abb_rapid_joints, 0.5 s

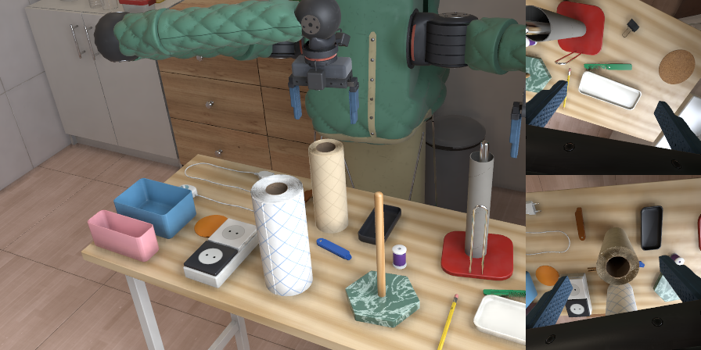R joints 110 24 -83 111 -68 97 -91, 596 70 266, 0 0 -100, 0 100 0, 110. L joints 101 67 -73 99 99 -115 35, 709 504 291, 0 0 -100, 0 100 0, 110. Torso joints 460. Camera 1717 477 888, -75 -38 -53, -38 92 -12
T_ROB_R: MoveAbsJ [110.0,23.9,-83.4,111.0,-67.9,96.6,-90.5], vmax, fine, tool0;
T_ROB_R: g_MoveTo 110.0;
T_ROB_L: MoveAbsJ [100.6,66.7,-72.9,98.8,98.7,-115.5,34.7], vmax, fine, tool0;
T_ROB_L: g_MoveTo 110.0;
Set_torso [459.7];

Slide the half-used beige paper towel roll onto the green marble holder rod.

T_ROB_R: MoveAbsJ [106.4,23.8,-86.4,111.8,-72.7,93.7,-91.0], vmax, fine, tool0;
T_ROB_L: MoveAbsJ [100.7,66.6,-72.8,98.8,98.7,-115.6,34.7], vmax, fine, tool0;
Set_torso [458.3];
